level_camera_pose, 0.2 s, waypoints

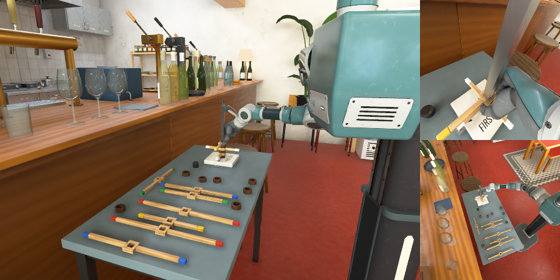R 71 378 1287, -42 90 -5, -14 -1 99, 31, tips 14 15 125, 15 78 125, 7 43 70, -10 40 61, -22 40 55. Base. Camera 1215, 0 28 96, 100 -1 0
R518594572458590495486499599031t500500500i500500500m500500500r500500500l500500500 B500500500

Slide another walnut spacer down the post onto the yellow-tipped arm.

R518592572458590495486499599032m500500502r500500502l501499503 B499500500
